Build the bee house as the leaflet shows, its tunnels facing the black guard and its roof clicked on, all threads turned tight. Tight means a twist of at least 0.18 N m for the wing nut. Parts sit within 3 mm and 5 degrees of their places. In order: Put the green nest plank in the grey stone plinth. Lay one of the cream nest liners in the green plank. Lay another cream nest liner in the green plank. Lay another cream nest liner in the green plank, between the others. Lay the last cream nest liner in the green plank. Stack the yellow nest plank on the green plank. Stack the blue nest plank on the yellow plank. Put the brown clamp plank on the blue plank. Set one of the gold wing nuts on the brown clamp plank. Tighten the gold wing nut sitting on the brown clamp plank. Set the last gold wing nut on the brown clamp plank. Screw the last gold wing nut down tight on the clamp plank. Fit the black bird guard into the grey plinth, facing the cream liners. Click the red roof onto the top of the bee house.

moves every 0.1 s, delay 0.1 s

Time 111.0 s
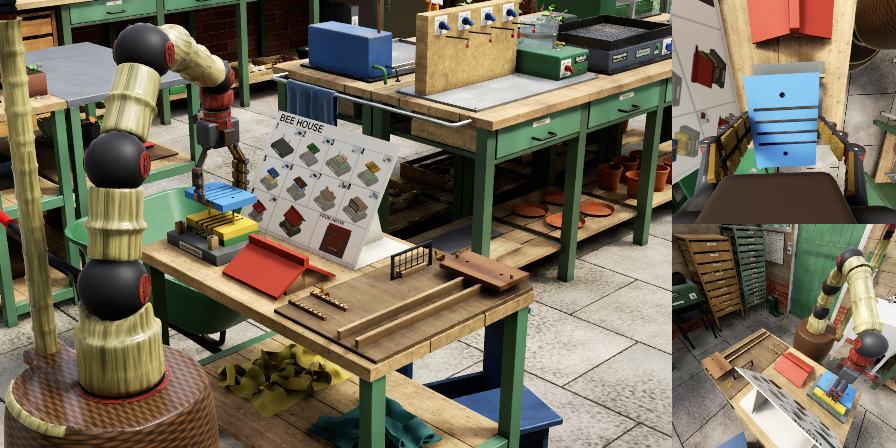C521 R431701822500600500426500432099e410598725

hold
hold
R500500499
R500502498
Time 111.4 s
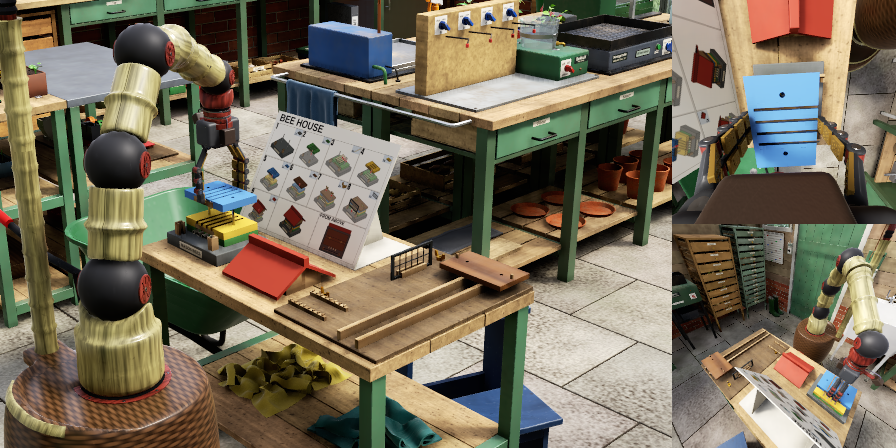C521 R431701822500600500426500433099e410598725

R500504498
R500504498
R500504498
R500504498
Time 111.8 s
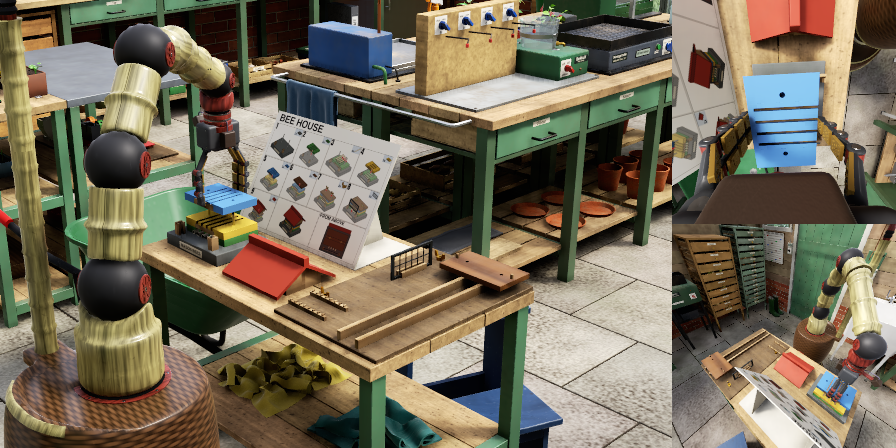C521 R431703822500600500426500432099e410598725

R500504498
R500504498
R500503498
hold
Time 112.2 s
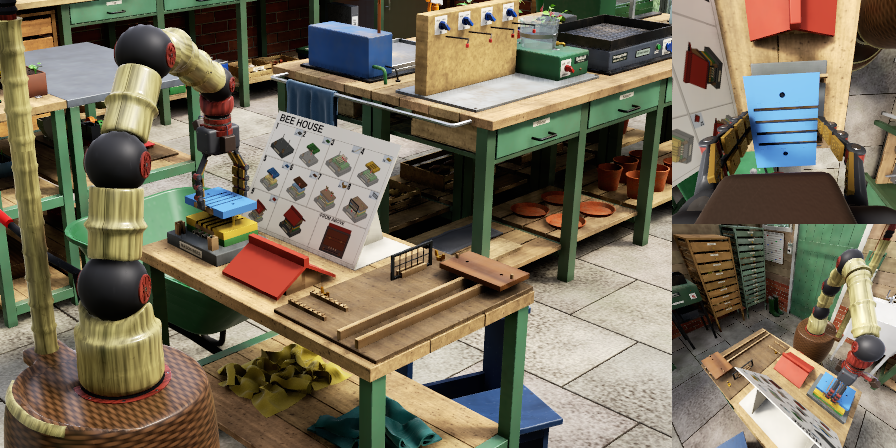C521 R431705822500600500426500432099e410599726

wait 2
R500498499
R499499500
R499500500500501500500
R499502500
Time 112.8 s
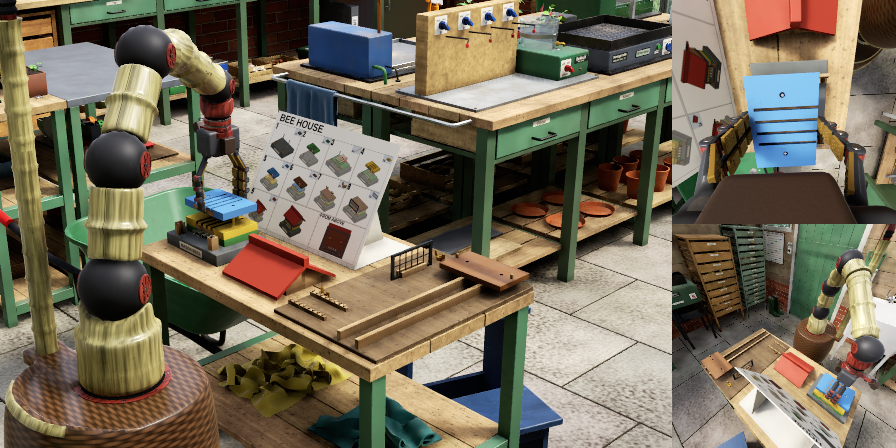C521 R431706822500600500426500433099e410599726

R500503499
R500504498
R500504498
R500504498
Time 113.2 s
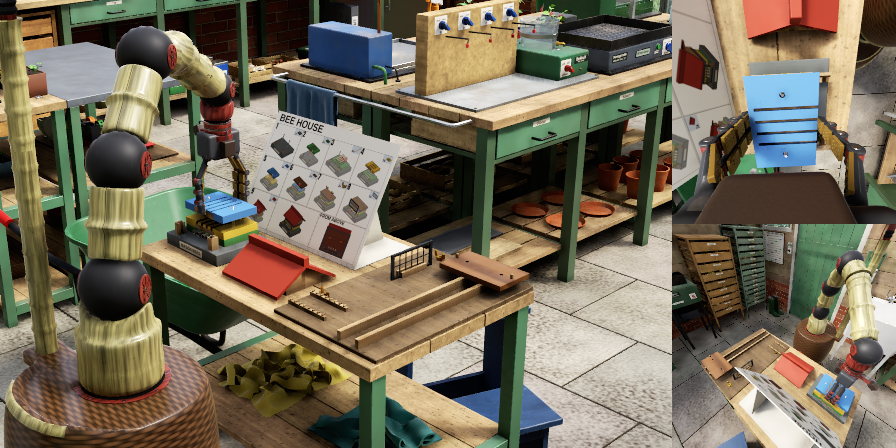C521 R431709822500600500426499433099e410600727

R500503499
R500503499501500500500
R500503499
R500503498
